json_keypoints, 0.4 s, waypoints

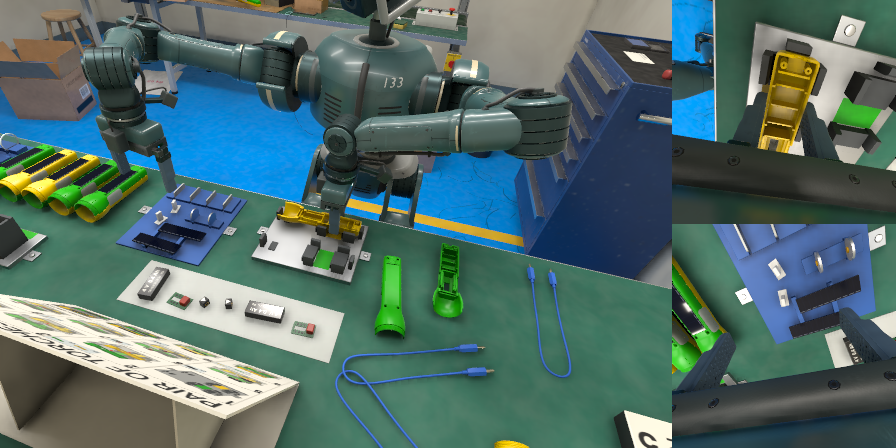R 413 -361 129, 0 -1 -100, 16 99 -1, 110. L 318 10 39, 0 0 -100, 100 0 0, 35. Base. Camera 894 137 571, -72 -16 -67, -27 96 6
{"right": {"points": [413.8, -359.8, 249.4, 402.9, -425.2, 130.1, 423.9, -296.9, 128.7]}, "left": {"points": [317.4, 9.7, 159.4, 345.3, 10.0, 39.4, 290.2, 10.1, 39.3]}, "base": [0.0, 0.0, 0.000]}

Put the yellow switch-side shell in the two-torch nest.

{"right": {"points": [413.8, -359.7, 249.5, 402.9, -425.1, 130.2, 423.9, -296.8, 128.7]}, "left": {"points": [317.4, 9.8, 159.0, 354.8, 10.1, 39.1, 280.7, 10.2, 38.9]}}
